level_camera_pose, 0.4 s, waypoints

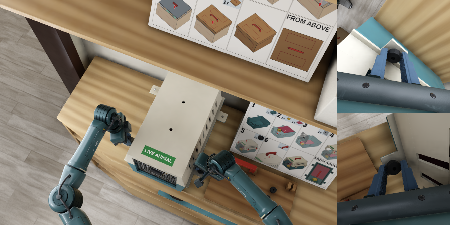R 122 1238 319, -24 96 12, -84 -27 47, 26. L -163 1241 445, 26 96 -7, -9 10 99, 25. Base. Camera 2248, 0 91 41, 100 0 0
R531810330476596512416473547026 L459810361526596493491510599025 B500500500

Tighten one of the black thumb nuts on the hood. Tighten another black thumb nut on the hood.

R531810330476597511486485598020 L459810361525596491571488569020
